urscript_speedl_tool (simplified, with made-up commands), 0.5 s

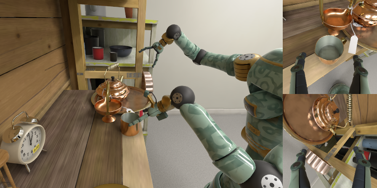R 38 174 791, -65 75 6, -71 -64 30, 83, tips 0 -50 96, 0 49 97. L 7 301 454, -68 64 35, 46 0 89, 83, tips 0 50 97, 0 -49 97. Camera 369, 2 43 90, 100 -6 0

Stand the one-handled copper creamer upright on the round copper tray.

right: speedl(in_tool([0.000, 0.000, 0.000, 0.00, 0.00, 0.00]), a=5)
right: rq_move(0)
right: set_thumb([0.000, 0.000, 0.000])
right: set_index([0.000, 0.000, 0.000])
left: speedl(in_tool([-0.008, 0.000, 0.079, 0.00, 0.00, 0.00]), a=5)
left: rq_move(0)
left: set_thumb([0.000, 0.000, 0.000])
left: set_index([0.000, 0.000, 0.000])
